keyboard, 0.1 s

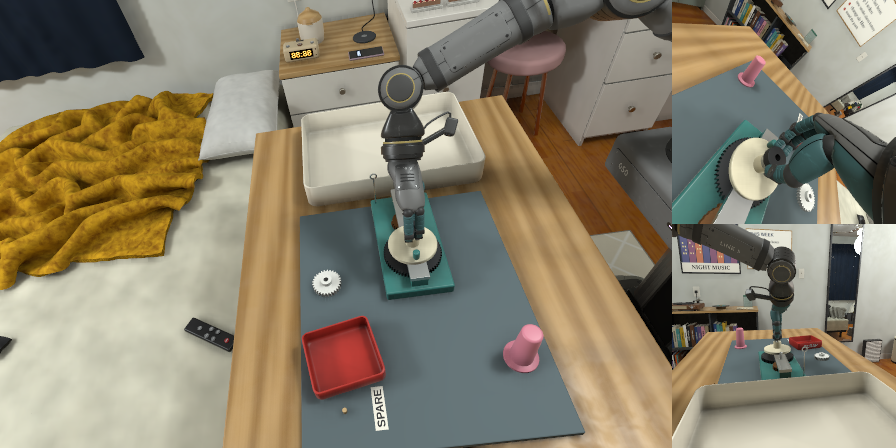R 55 522 437, -1 100 0, -6 0 -100, 23, tips 14 21 105, 20 57 105, 5 56 105. Base. Camera 634, -10 75 66, 99 14 0

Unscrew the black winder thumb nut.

> a1 w1 q6 x15
